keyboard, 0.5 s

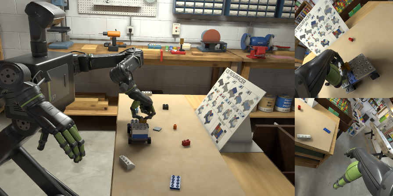R -212 375 622, 0 100 0, 97 0 -24, 96, tips 15 -12 123, 21 106 124, 4 106 125, -13 107 122, -28 104 102. L 1 473 1058, -1 100 -1, -100 -1 -8, 8, tips 17 -31 107, 18 -62 108, 6 -45 63, -10 -43 56, -22 -42 51. Base. Camera 563, 2 33 94, 100 -5 0

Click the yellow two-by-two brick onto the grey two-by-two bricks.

L> f7 s1 x8 index 1 1 0
